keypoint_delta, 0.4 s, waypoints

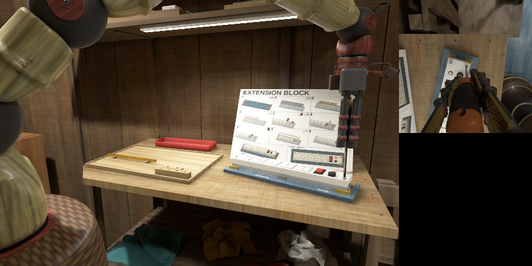R 374 172 678, 1 100 0, -34 0 -94, 26. Base. Camera 1130, 0 21 98, 100 2 0

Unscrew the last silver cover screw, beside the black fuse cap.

R500493499481501476515501524 B500500500
